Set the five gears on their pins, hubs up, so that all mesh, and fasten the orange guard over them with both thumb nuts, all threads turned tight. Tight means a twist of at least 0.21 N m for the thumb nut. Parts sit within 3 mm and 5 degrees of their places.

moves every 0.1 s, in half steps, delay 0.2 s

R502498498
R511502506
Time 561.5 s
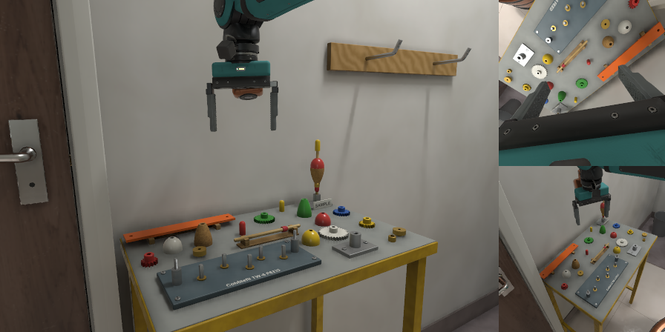C511 R496514417500600500400500506110

R530512519
R553524537506498501500
R574536554514494500483
R588542564522490500500
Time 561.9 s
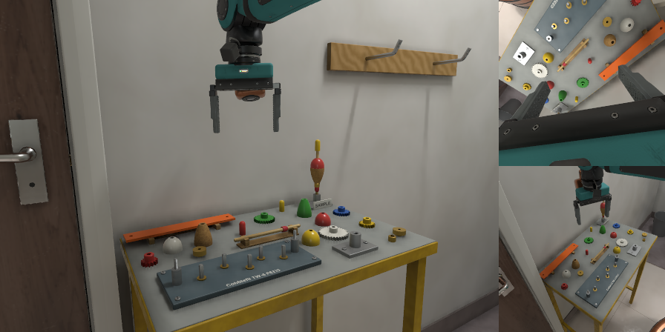C511 R501517422500600501400500505110

R597546570528488499469
R600548574532486498500
R602548576535484500482
R602550576536484500500
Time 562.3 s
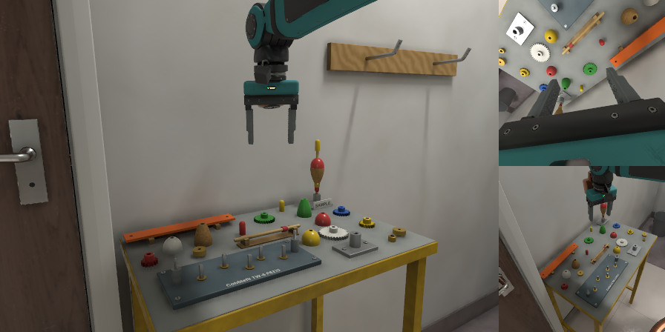C511 R515524432499599514400499499075

R602548576539484501485
R602548574539484503500
R600548574539484503494
R600550574539484505500
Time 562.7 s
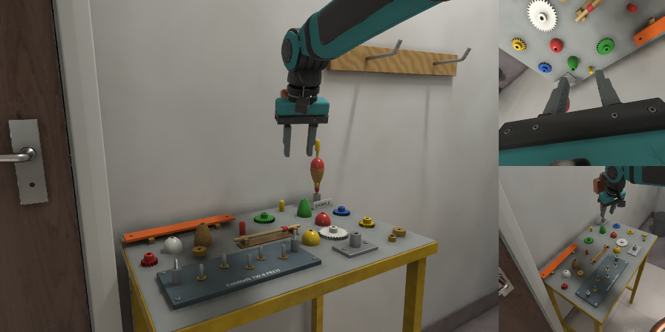C511 R531533445496594534401500490042

R600550574538484506500
R600556572536486506500
R595562569533486504500
R581570559527490503500
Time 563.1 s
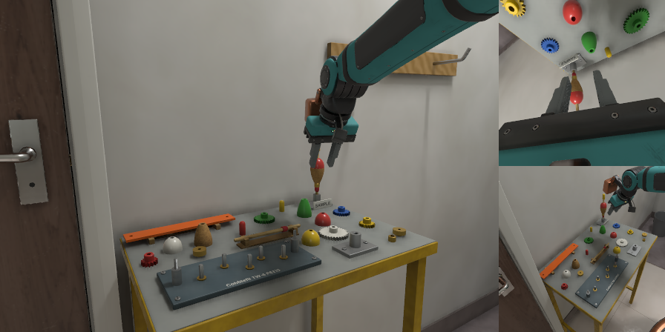C511 R550543459488583554402499479036

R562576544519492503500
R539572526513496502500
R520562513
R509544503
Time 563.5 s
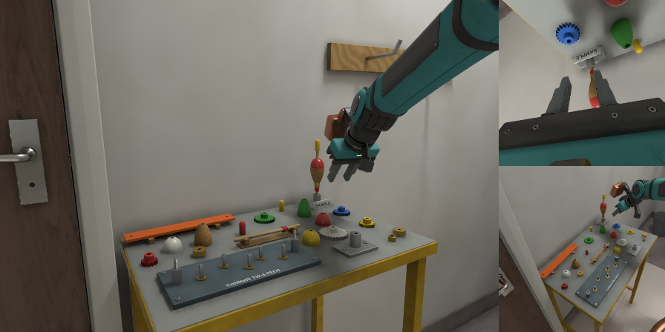C511 R559554467484577561403500475036

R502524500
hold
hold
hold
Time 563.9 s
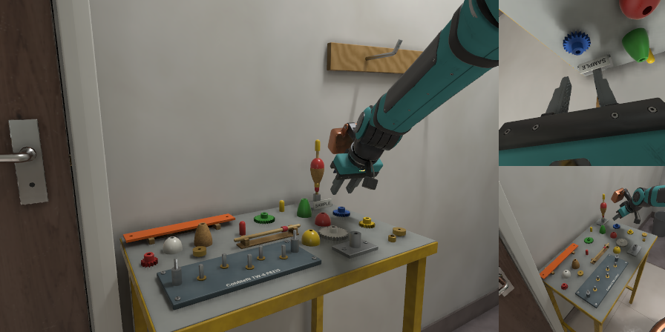C511 R560560467484576562403500475036

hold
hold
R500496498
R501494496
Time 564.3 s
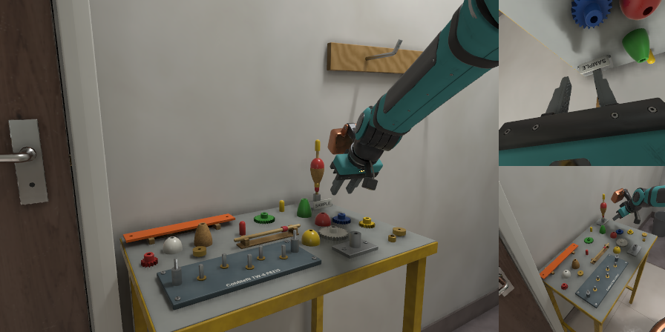C511 R560560467484576562403500475036

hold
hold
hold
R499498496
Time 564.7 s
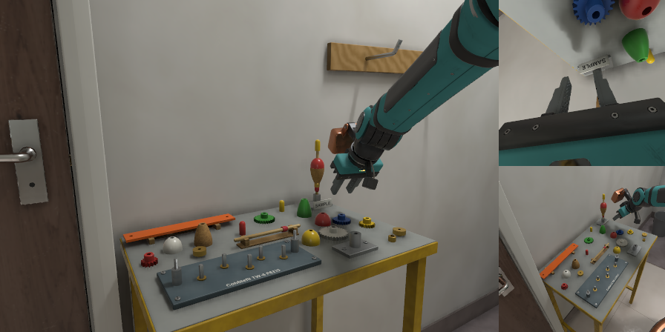C511 R560560467484576562403500475036

R494500479
R486506456500498500493
R480516430
R476528419498496500500
R480540430
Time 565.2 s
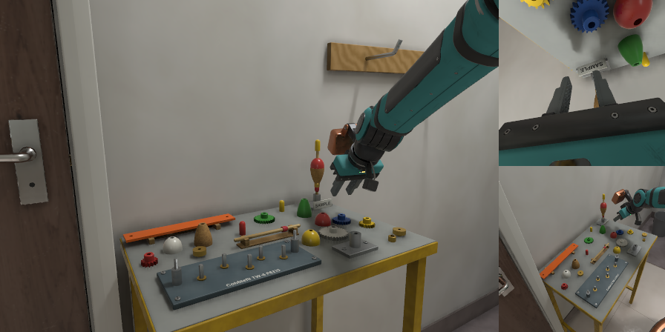C511 R558561461483576562403500474029

R487550449
R493546473
R498536486
R499520494
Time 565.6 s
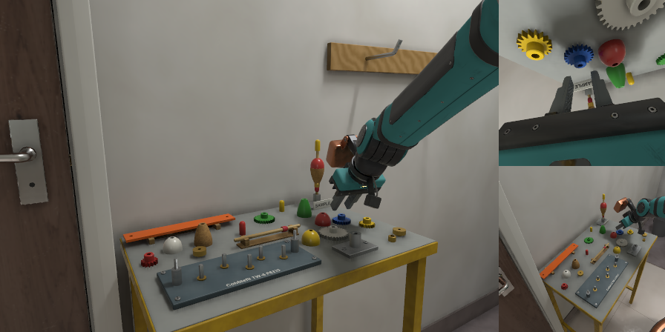C511 R556569452482577562404500473029

R500508498
hold
R500498498500498500471
hold
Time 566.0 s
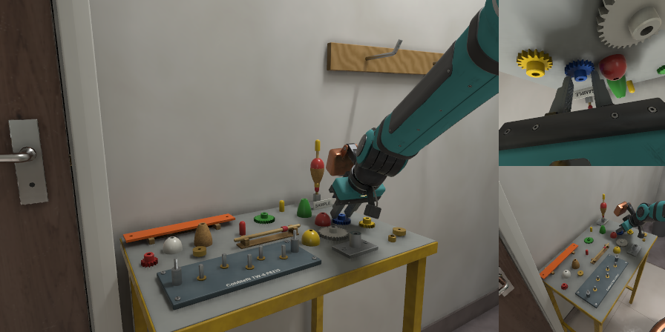C511 R555572451482577561404500473029

hold
hold
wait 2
R502474500
R500446498
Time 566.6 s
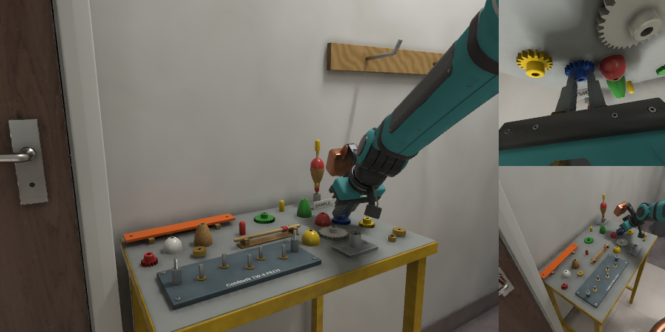C511 R555572451482577561404500472017

R488414488500498500500
R473400472500496500500
R447408450500492500500
R425428430500488500500
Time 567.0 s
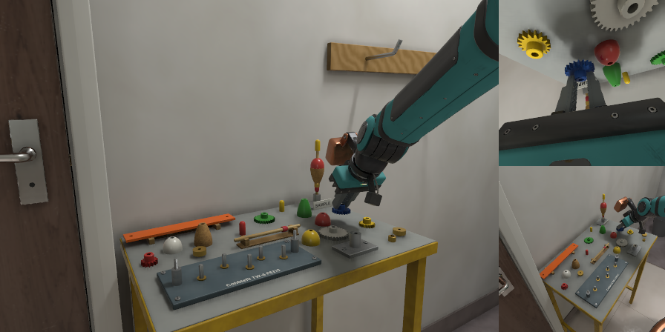C511 R554561450481577561404500471017

R406456415500488500500
R399474408500486500500
R396484404500486500500
R396488404500484502500
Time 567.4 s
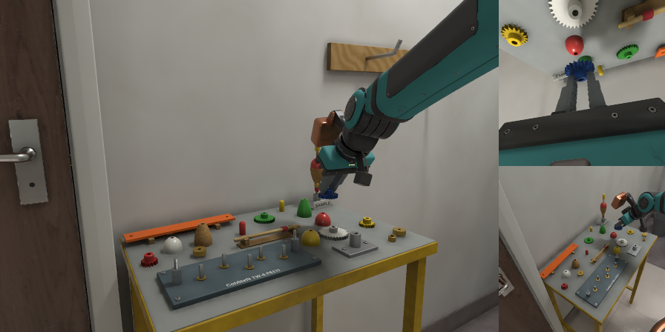C511 R540551437478577560406500465017

R396492402500484502500
R394492405500484502500
R394496403498484500500
R394498405498484500500
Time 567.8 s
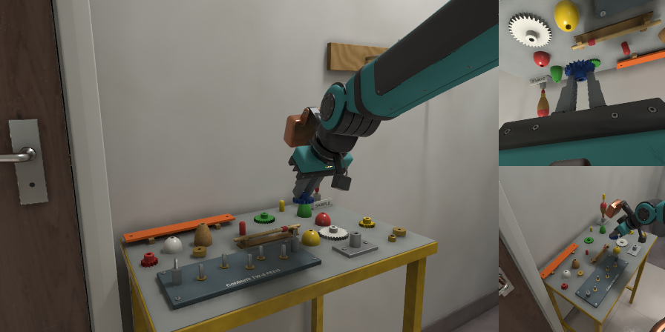C511 R522550421473577558410500457017

R396502402498484500500
R394506403500486502500
R394508403500486502500
R394508403500486502500
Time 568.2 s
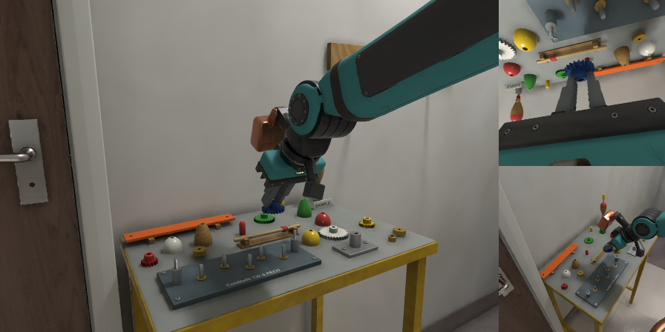C511 R505550406468577555414501450017

R396512404498486502500
R399514408498488500500
R408524416498490500500
R423532430
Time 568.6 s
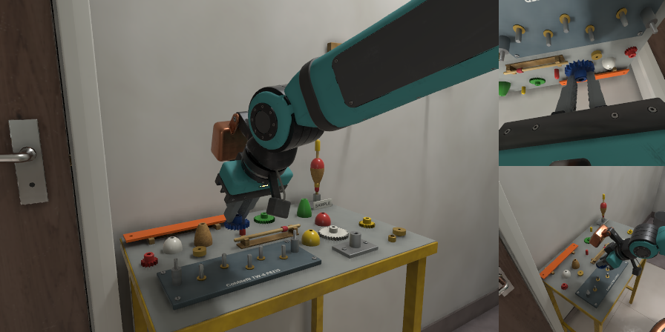C511 R488552390464577553417500444017

R449542452
R471544471
R487532486
hold
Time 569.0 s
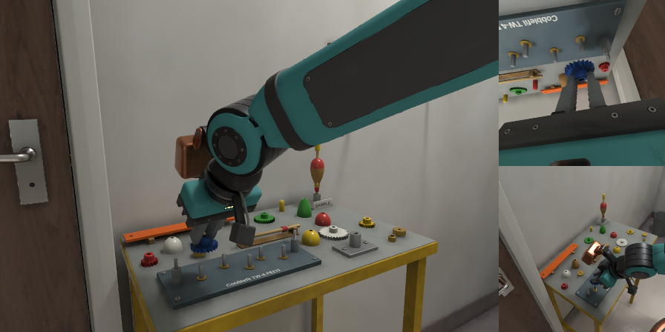C511 R477558381463577552419500442017

hold
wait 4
R502500500
hold
hold
